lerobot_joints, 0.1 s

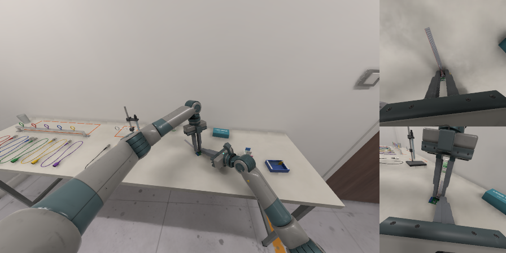R joints 25 19 -29 109 -137 53 -10, 685 -12 817, 62 68 -39, 74 -67 1, 0. L joints 71 8 -60 59 73 -104 83, 698 23 818, -19 -14 -97, 60 -80 0, 16. Torso joints 622. Camera 141 9 1365, 82 9 -57, 11 -99 0
{"right_j1.pos": 25.3, "right_j2.pos": 19.2, "right_j3.pos": -29.5, "right_j4.pos": 108.7, "right_j5.pos": -137.4, "right_j6.pos": 52.6, "right_j7.pos": -10.2, "right_grip.pos": 0, "left_j1.pos": 71.5, "left_j2.pos": 7.6, "left_j3.pos": -60.3, "left_j4.pos": 59.0, "left_j5.pos": 73.5, "left_j6.pos": -103.7, "left_j7.pos": 83.4, "left_grip.pos": 13, "t1.pos": 622.3}

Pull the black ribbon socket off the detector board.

{"right_j1.pos": 25.4, "right_j2.pos": 19.1, "right_j3.pos": -30.1, "right_j4.pos": 107.7, "right_j5.pos": -137.7, "right_j6.pos": 53.9, "right_j7.pos": -9.9, "right_grip.pos": 0, "left_j1.pos": 71.9, "left_j2.pos": 7.6, "left_j3.pos": -60.0, "left_j4.pos": 58.7, "left_j5.pos": 73.8, "left_j6.pos": -104.1, "left_j7.pos": 83.4, "left_grip.pos": 0, "t1.pos": 621.8}
